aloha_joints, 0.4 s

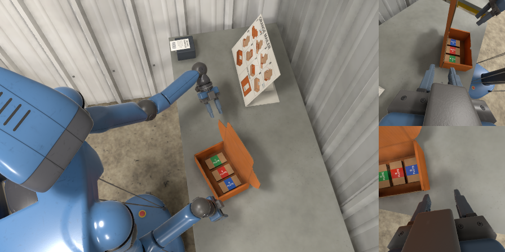R joints -3 -10 124 -2 -90 3, 446 -200 917, 40 0 -91, 0 -100 0, 60. L joints 15 42 53 50 -106 -95, 645 201 994, -2 -76 -65, -100 0 3, 36. Torso joints 725. Base. Camera 240 -513 2404, 16 45 -88, 89 -45 -6
[0.268, 0.735, 0.931, 0.866, -1.856, -1.653, 0.38, -0.061, -0.181, 2.172, -0.027, -1.576, 0.052, 0.64, 0.725, 0.000, 0.000, 0.000]

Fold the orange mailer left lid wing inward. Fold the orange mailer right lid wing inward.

[0.266, 0.719, 0.970, 0.871, -1.869, -1.635, 0.38, -0.052, -0.192, 2.185, -0.020, -1.572, 0.045, 0.64, 0.725, -0.003, -0.002, -0.003]
